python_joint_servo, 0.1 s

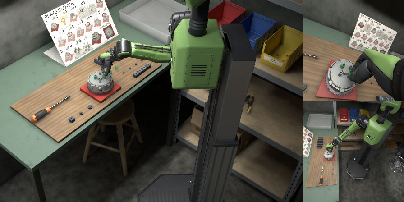R joints -7 31 127 -95 72, 416 -333 981, 14 9 -99, 53 -85 0, 4, tips 15 34 124, 16 61 125, 6 44 65, -10 42 58. Torso joints 826. Base. Camera 318 1284 2317, -6 -72 -69, -100 5 4
arm.servo_j([-0.127, 0.543, 2.217, -1.664, 1.261])
arm.gripper.move(0.004)
arm.move_thumb(0.015, 0.034, 0.124)
arm.move_index(0.016, 0.061, 0.125)
arm.move_middle(0.006, 0.044, 0.065)
arm.move_ring(-0.010, 0.042, 0.058)
torso.move(0.826)
base.move(0.000, 0.000, 0.000)

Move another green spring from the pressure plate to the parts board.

arm.servo_j([-0.113, 0.546, 2.231, -1.699, 1.270])
arm.gripper.move(0.000)
arm.move_thumb(0.016, 0.041, 0.123)
arm.move_index(0.016, 0.054, 0.123)
arm.move_middle(0.006, 0.045, 0.065)
arm.move_ring(-0.010, 0.043, 0.057)
